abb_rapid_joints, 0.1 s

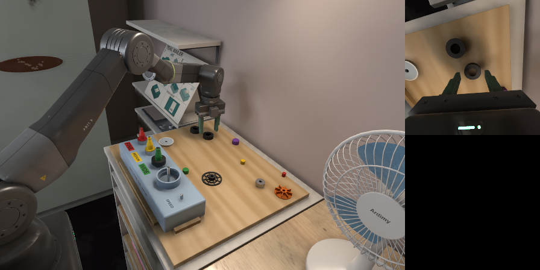R joints -27 67 37 0 75 -55, 730 261 936, 0 0 -100, 99 -15 0, 57. Torso joints 508. Base. Camera 200 -486 1464, 48 71 -52, 85 -53 5
MoveAbsJ [-26.6,67.5,37.0,-0.3,75.4,-54.5], vmax, fine, tool0;
g_MoveTo 57.0;
Set_torso [508.2];
Set_base [0.0,0.0,0.0];

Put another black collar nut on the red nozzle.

MoveAbsJ [-26.5,67.8,37.0,-0.3,75.2,-54.5], vmax, fine, tool0;
Set_base [0.0,0.1,0.0];
